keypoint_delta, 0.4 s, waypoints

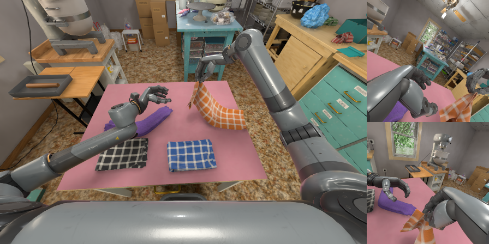R 77 341 477, -34 91 -25, -68 -6 73, 0, tips 15 46 121, 24 55 124, 6 56 124, -13 51 121. L -80 398 440, 89 34 30, 32 -1 -95, 46, tips 16 -16 124, 26 -77 125, 6 -78 125, -15 -78 121. Base. Head 0 54. Camera 695, 0 81 58, 100 0 0

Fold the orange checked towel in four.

R500500500t506525486i499483493m500491496r500500500 L503498491500502508495503506t500499500i500500500m500501500r500500500 B500500500 E500499
